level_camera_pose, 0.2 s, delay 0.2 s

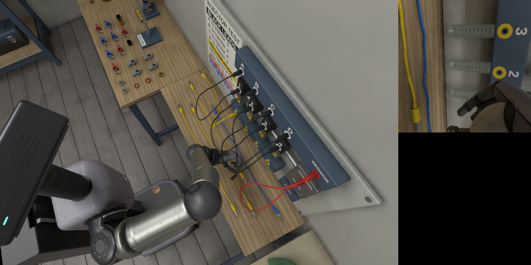R 75 926 225, 44 75 -49, 82 -12 56, 9, tips 13 24 104, 13 55 105, 6 37 62, -8 34 56. Base. Camera 1819, -8 92 38, 100 8 0
R519731306544575451582488556009t500500500i500500500m500500500r500500500 B500500500

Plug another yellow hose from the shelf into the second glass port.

R524734303530574440590499544009i499500500m500499499r500500499
